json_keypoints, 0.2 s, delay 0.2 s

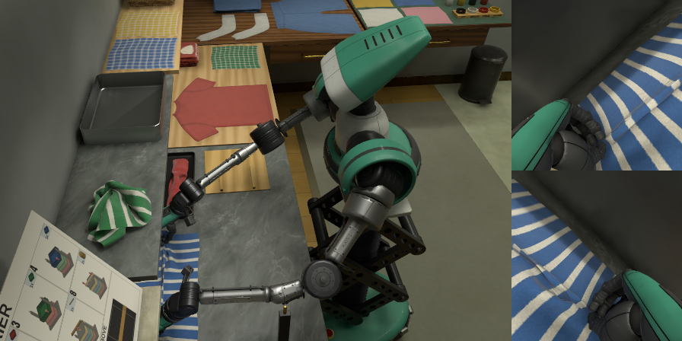R 666 60 13, 2 1 -100, 99 14 2, 1, tips 16 42 121, 21 57 124, 4 59 124, -12 55 122, -27 58 110. L 666 385 13, 3 -1 -100, -99 10 -3, 0, tips 16 -43 121, 21 -57 124, 5 -58 124, -13 -55 122, -27 -57 109. Base. Camera 440 1083 1210, -6 -75 -66, -100 8 0
{"right": {"points": [663.2, 59.1, 133.2, 655.9, 58.3, 13.0, 676.2, 61.2, 13.5], "thumb": [15.9, 42.5, 121.2], "index": [20.7, 57.2, 123.8], "middle": [4.0, 58.8, 123.9], "ring": [-12.3, 55.5, 121.6], "little": [-27.3, 57.9, 109.6]}, "left": {"points": [662.1, 386.1, 133.3, 656.1, 386.3, 13.0, 676.1, 384.4, 13.7], "thumb": [15.9, -42.7, 121.3], "index": [21.2, -57.5, 124.0], "middle": [4.5, -58.3, 123.9], "ring": [-12.5, -55.4, 121.7], "little": [-27.2, -57.1, 109.5]}, "base": [0.0, 0.0, 0.000]}

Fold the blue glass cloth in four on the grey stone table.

{"right": {"points": [661.4, 55.0, 151.2, 652.4, 54.0, 31.2, 672.2, 56.6, 31.3], "thumb": [16.0, 46.3, 119.9], "index": [20.5, 53.2, 122.6], "middle": [4.0, 56.5, 124.0], "ring": [-12.3, 54.9, 121.6], "little": [-27.3, 56.9, 109.6]}, "left": {"points": [660.3, 386.2, 150.5, 651.2, 386.9, 30.4, 671.3, 384.9, 30.6], "thumb": [15.9, -46.7, 119.9], "index": [20.2, -52.4, 122.9], "middle": [4.5, -56.7, 123.9], "ring": [-12.5, -54.9, 121.7], "little": [-27.2, -56.1, 109.5]}, "base": [-0.1, 0.0, 0.000]}
